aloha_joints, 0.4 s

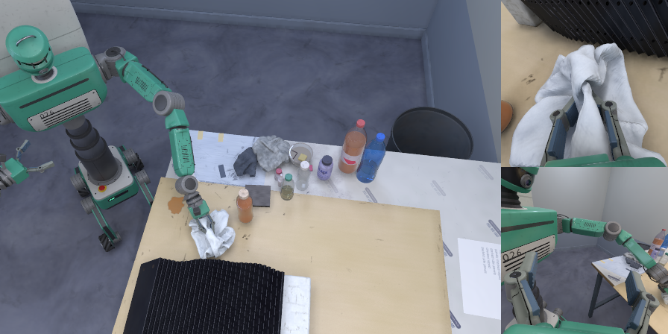R joints 139 49 39 115 30 -63 75, 374 -133 1148, -34 94 -7, 94 33 -10, 116. L joints 95 17 45 50 64 20 72, 843 272 823, 80 -2 -60, -2 -100 0, 4. Torso joints 243. Base. Camera 1520 91 2366, -47 26 -84, 53 85 -3
[1.654, 0.289, 0.789, 0.879, 1.125, 0.348, 1.254, 0.03, 2.423, 0.859, 0.684, 2.000, 0.522, -1.099, 1.313, 1.00, 0.243, 0.000, 0.000, 0.000]

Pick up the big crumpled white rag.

[1.783, 0.355, 0.787, 1.074, 1.116, 0.417, 1.271, 0.05, 2.424, 0.859, 0.684, 2.002, 0.522, -1.098, 1.313, 1.00, 0.243, 0.000, 0.000, 0.000]
